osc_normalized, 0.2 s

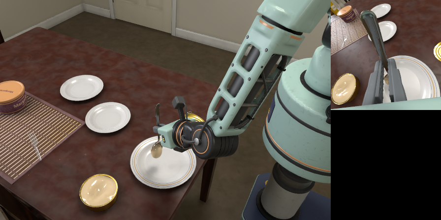R 412 397 895, 81 -28 -51, -39 -91 -11, 8. Camera 118 844 1445, 38 -64 -67, -86 -51 0

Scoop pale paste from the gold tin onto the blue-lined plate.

[-0.096, 0.020, -0.017, -0.098, -0.202, 0.043, 1.00]
